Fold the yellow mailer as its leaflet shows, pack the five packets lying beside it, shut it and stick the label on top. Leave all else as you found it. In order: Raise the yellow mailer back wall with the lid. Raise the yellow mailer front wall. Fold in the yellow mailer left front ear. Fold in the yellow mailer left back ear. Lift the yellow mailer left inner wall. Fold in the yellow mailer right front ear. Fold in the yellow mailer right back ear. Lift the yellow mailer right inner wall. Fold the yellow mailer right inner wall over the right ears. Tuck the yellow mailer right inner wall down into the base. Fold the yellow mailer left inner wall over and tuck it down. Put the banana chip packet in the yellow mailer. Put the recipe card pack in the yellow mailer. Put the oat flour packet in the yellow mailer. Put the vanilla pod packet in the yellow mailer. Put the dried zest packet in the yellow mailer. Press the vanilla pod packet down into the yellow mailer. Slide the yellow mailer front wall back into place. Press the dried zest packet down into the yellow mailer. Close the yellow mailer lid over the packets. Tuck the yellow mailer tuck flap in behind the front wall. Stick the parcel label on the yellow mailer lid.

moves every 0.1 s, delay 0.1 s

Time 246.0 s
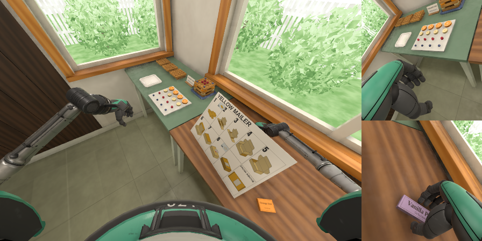C550 R610658355500600500532500595040t515518624i521573626m504575625r487575622l472578609e603581252 L435605344500600501484501401042t515482624i521425625m504425626r488425621l472422610e383576252 E500548

Rt500504500i500494500m500495500r500495500l500496500
Rt500505500i500494500m500495500r500495500l500495500
Rt500505500i500494500m500495500r500495500l500495500
Rt499500500i500499500m500495500r500495500l500495500
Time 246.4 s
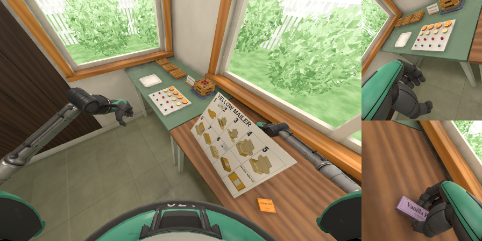C550 R610658355500600500532500595029t515523625i521566626m504568625r487568622l472572609e603581252 L435605344500600501484501401042t515482624i521425625m504425626r488425621l472422610e383576252 E500548

Rm500495500r500495500l500495500
Rt500505499i500496499m500500499r500494500l500492500
Rt501511498i500494499
Rt501516497i500492498m500500499r500499500
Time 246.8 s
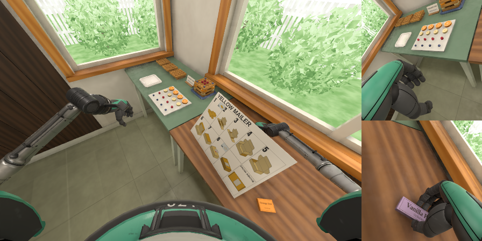C550 R610658355500600500532500595028t515522625i521565626m504564625r487563622l472565609e603581252 L435605344500600501484501401042t515482624i521425625m504425626r488425621l472422610e383576252 E500548

Rm500498500r500498499
Ri499492498r500497499
Rt500513497
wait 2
R501489500
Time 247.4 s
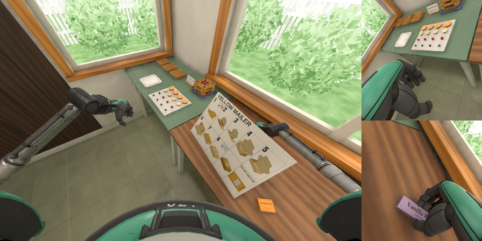C550 R610658355500600500532500595025t515524625i521564626m504565625r487563622l472561609e603581252 L435605344500600501484501401042t515482624i521425625m504425626r488425621l472422610e383576252 E500548

R503476499
R505466498
R506464498
R505476499
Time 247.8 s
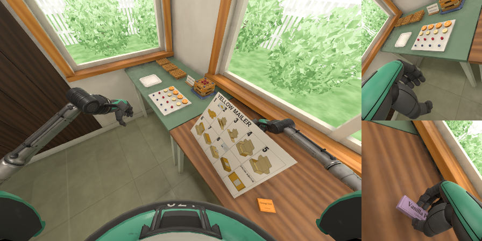C550 R611649355500600500532500595025t515525625i521565626m504565625r487561622l472561609e607577249 L435605344500600501484501401042t515482624i521425625m504425626r488425621l472422610e383576252 E500548

R502491499
R500499500
hold
hold
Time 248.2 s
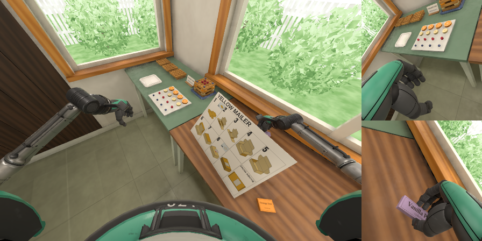C550 R612643354500600500532500595025t515525625i521565626m504565625r487561622l472561609e609574248 L435605344500600501484501401042t515482624i521425625m504425626r488425621l472422610e383576252 E500548

hold
R496476497502497511500
R494453493503494521500
R499445484505493523500i500490497m500497498
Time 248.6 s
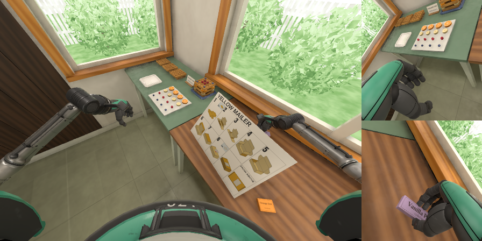C550 R611642354498600500532501595025t515525625i521565626m504565625r487561622l472561609e611572247 L435605344500600501484501401042t515482624i521425625m504425626r488425621l472422610e383576252 E500548

R504449477507493521500e526452472
R506462479506495515500e520453479
R505477485504497508500e512462487
R504486487503497505500e507473490
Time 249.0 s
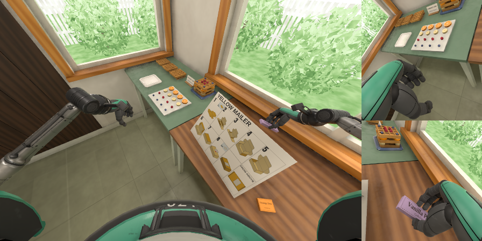C549 R611619346466594508522500598025t515524625i521564626m504565624r487561622l472561609e621553237 L435605344500600501484501401042t515482624i521425625m504425626r488425621l472422610e383576252 E500548

R503488488502497504500e503488488
R503488487502497504500e499507482
R505488485503497504500e495521477
R507484475504496504500e490531467
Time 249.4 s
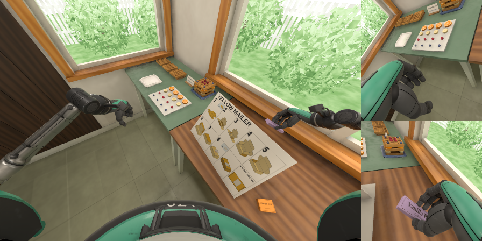C550 R612613341460591510518497598025t515524625i521564626m504565624r487561622l472561609e622548231 L435605344500600501484501401042t515482624i521425625m504425626r488425621l472422610e383576251 E500548

R510478461506493503500
R510478449508490501500
R507480445509488499500
R502485443508486498500e475519459
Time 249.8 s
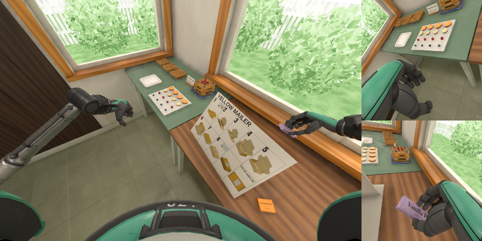C550 R615605326456589515509487599025t515524625i521564626m504565624r487561622l472561609e615563213 L435605344500600501484501401042t515482624i521425625m504425626r488425621l472422610e383576252 E500548

R497489443507484496500e475513463
R492492443506483495500e474510466
R488495443505482494500e470514470
R485499443504482493500e468516474
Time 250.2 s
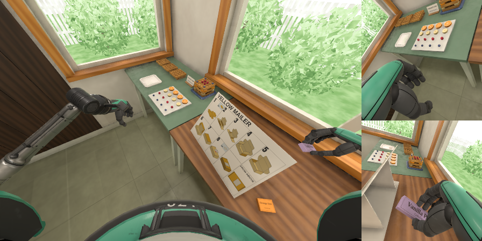C550 R615599301459590517486476596025t515524625i521564626m504565624r487561622l472561609e603570196 L435605344500600501484501401042t515482624i521425625m504425626r488425621l472422610e383576252 E500548

R483502444504483493500e465517478
R483504445503483493500e464514480
R483506445502483493500
R484509445501485493500m501499500e465505481
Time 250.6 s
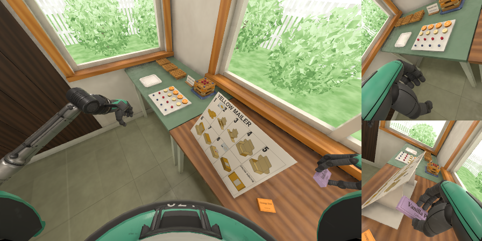C550 R609600276467593514461472588025t515524625i521564626m504565624r487561622l472561609e587577185 L435605344500600501484501401042t515482624i521425625m504425626r488425621l472422610e383576252 E500548

R485511445500487493500e462505483
R488513444499488493500
R491514444499490494500
R495516445498493494500
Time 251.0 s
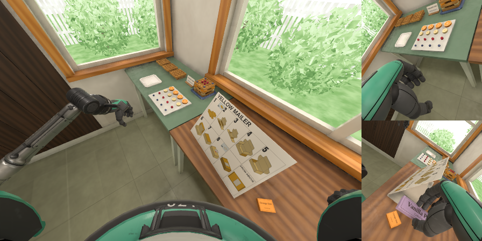C550 R603604251477597510442478578025t515524625i521564626m504565624r487561622l472561609e570577176 L435605344500600501484501401042t515482624i521425625m504425626r488425621l472422610e383576252 E500548

R500517445498495494500
R505518446498497495500
R509520447497499495500e484480486
R514520448497502495500e492471483
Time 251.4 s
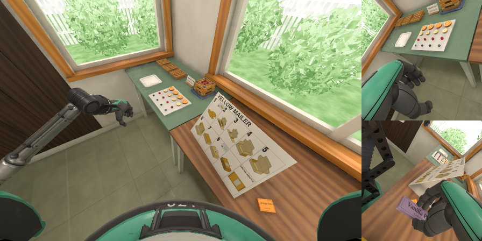C550 R603612227485599507435485574025t515524625i521564626m504565624r487561622l472561609e557572170 L435605344500600501484501401042t515482624i521425625m504425626r488425621l472422610e383576252 E500548

R518520449497504496500e496477488
R521520450497505496500t503512497r501498499
R524520452497507496500e502502501
R527520454498509496500e508508504
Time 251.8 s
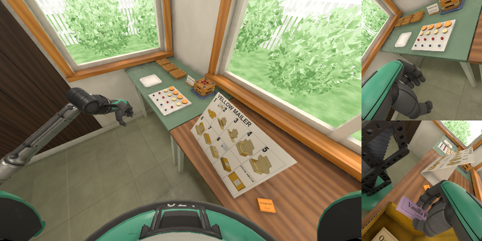C550 R611620204492600504438492578025t514525624i521564626m504565625r487560621l472561609e554563165 L435605344500600501484501401042t515482624i521425625m504425626r488425621l472422610e383576252 E500548

R530519456498510496500e515505504
R532519457497510497500
R534520458497511497500
R525515470498509497500
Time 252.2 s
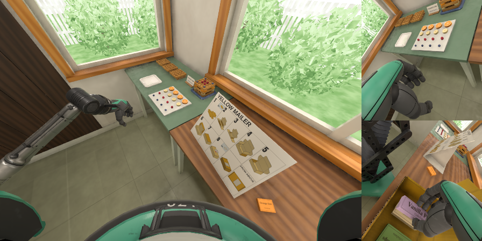C550 R623629184497600502450497586025t515525624i521565626m504565625r488558621l472561609e561565166 L435605344500600501484501401042t515482624i521425625m504425626r488425621l472422610e383576252 E500548

R511506488
hold
R500500501
hold
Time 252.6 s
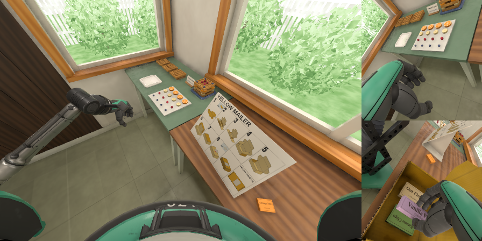C549 R630632176500600501457499590025t515525624i521565626m505565625r488558621l472561609e566565168 L435605344500600501484501401042t515482624i521425625m504425626r488425621l472422610e383576252 E500548

hold
R501511501
R501528501
R501537501
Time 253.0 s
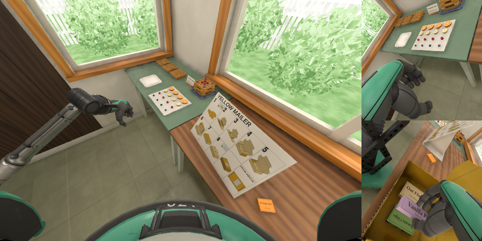C549 R630634176500600500457500590025t515525624i521565626m505565625r488558621l472561609e566566168 L435605344500600501484501401042t515482624i521425625m504425626r488425621l472422610e383576252 E500548

R501538501
R500531501
R500522501
R499513500
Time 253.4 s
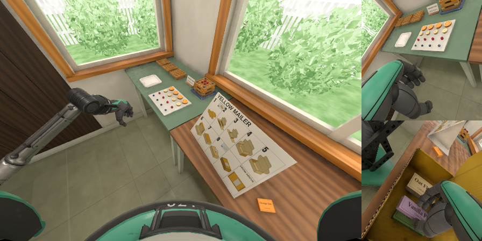C550 R631650176500600500457500590025t515525624i521565626m505565625r488558621l472561609e571572173 L435605344500600501484501401042t515482624i521425625m504425626r488425621l472422610e383576252 E500548

hold
Rt502508499m500496499r500501501l500499500
Rt500510498m500497499
Ri500494498
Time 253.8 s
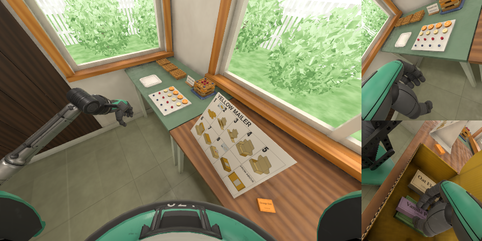C550 R630653176500600500457500590020t516528624i521562625m505565625r488558621l472561609e572573174 L435605344500600501484501401042t515482624i521425625m504425626r488425621l472422610e383576252 E500548

Rt500505499i500497499m500499500
Rt500500499i500501500m500501500r500499499l500501500
Rt501499500r500500499l500502500
Rt500498500i500502500m500502500r500502500l500503500
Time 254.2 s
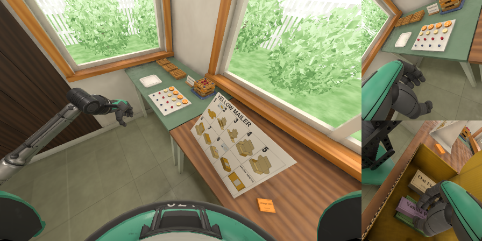C550 R630653176500600500457500590021t516528624i521562625m504566625r488559621l472560609e572573174 L435605344500600501484501401042t515482624i521425625m504425626r488425621l472422610e383576252 E500548

Rt500497500i500502500m500502500r500503500l500503500
Rt500496500i500504500m500504500r500504500l500504500
Rt500491500i500514500m500509500r500511500l499513500
Rt500488501i500519500m500512500r500517501l498518500
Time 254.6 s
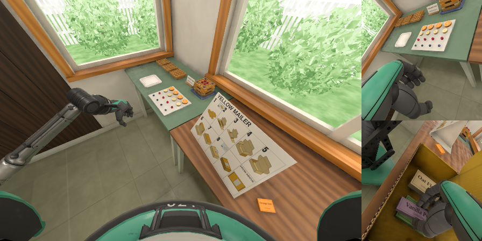C550 R630653176500600500457500590027t516525624i521564625m504569625r488561621l472564609e572573174 L435605344500600501484501401042t515482624i521425625m504425626r488425621l472422610e383576252 E500548

Rt499491501i500514500r500516501l500515500
Ri500505500r500511500
hold
hold
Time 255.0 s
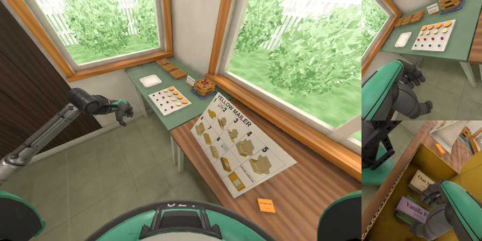C550 R630653176500600500457500590051t515514625i521582625m504580625r488578622l471582610e572573174 L435605344500600501484501401042t515482624i521425625m504425626r488425621l472422610e383576252 E500548

Ri500499500l501500500
hold
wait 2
R500486500
R500464500
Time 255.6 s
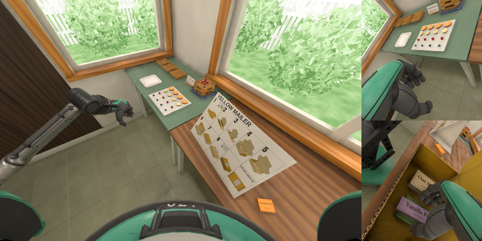C550 R630653176500600500457500590052t515513625i521580625m504580625r488581621l473583609e572573174 L435605344500600501484501401042t515482624i521425625m504425626r488425621l472422610e383576252 E500548

R498451501500503500500
R494448503500508500500e475490487
R489449505500514500500e468497491
R485450508501518500500e463504496
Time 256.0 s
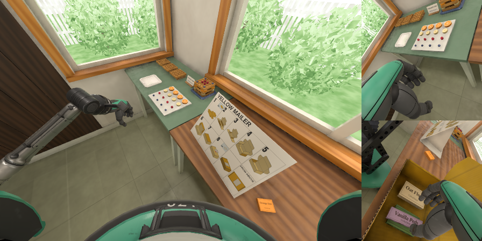C550 R629632177501600499464501593052t515513625i521580625m504581625r488581621l473583609e564568168 L435605344500600501484501401042t515482624i521425625m504425626r488425621l472422610e383576252 E500548

R482451509501521501500e463513504
R481452509501523501500e467520511
R486465506500517501500e478517511
R493485503500508501500e492509506
